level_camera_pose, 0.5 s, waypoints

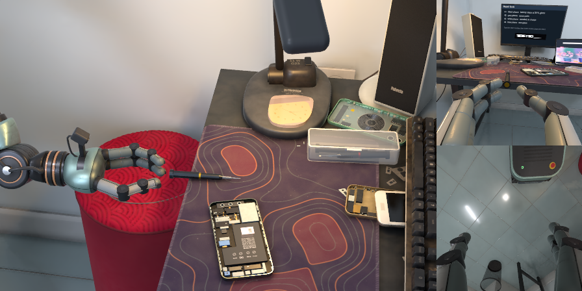R -698 762 354, 0 100 0, 81 0 58, 126, tips 0 -75 146, 12 74 147, -12 74 147. L -120 817 893, 99 0 -11, -11 0 -99, 24, tips 0 21 146, 12 -20 147, -12 -20 147. Camera 826, -1 65 76, 100 1 0
R326690339500600500581500558126t500500500i500500500m500500500 L470704473599500489489500401024t500500500i500500500m500500500

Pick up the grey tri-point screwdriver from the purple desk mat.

L479704472599500485485500401023
